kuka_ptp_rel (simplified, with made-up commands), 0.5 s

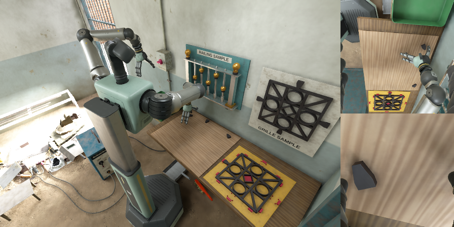R joints 76 6 -107 59 -67 -3 -47, 577 -45 39, 0 0 -100, -98 -21 0, 126, tips 0 -75 145, 23 101 130, 0 73 147, -23 103 129. L joints -17 135 40 119 -63 45 -33, 444 246 488, 5 -18 -98, 98 -17 8, 126, tips 0 76 145, 23 -74 147, 0 -74 147, -23 -74 147. Torso joints 841. Base. Camera -403 -732 1058, 57 53 -63, 61 -78 -10

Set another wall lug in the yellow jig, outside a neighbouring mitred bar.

R: PTP_REL {A1 -0.94, A2 -0.59, A3 -0.51, A4 -1.49, A5 0.93, A6 -0.01, A7 -0.71}
